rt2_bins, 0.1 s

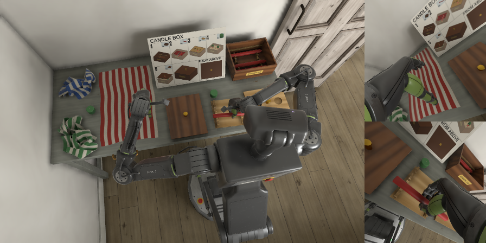R 302 -30 906, -25 0 -97, 97 0 -25, 15, tips 16 32 124, 21 62 125, 4 61 125, -12 60 122, -27 58 110. L 371 393 1042, 0 0 -100, -100 0 0, 96, tips 15 12 123, 21 -106 124, 4 -106 125, -13 -107 122, -28 -104 102. Base. Camera -136 302 2052, 36 -5 -93, -18 -98 -2

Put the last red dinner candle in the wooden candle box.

0 140 118 132 128 128 128 255 128 128 128 128 128 128 128 128 128 128 128 128 128 128 128 128 128 128 128 128 128 0 128 128 128 128 128 128 128 128 128 128 128 128 128 128 128 128 128 128
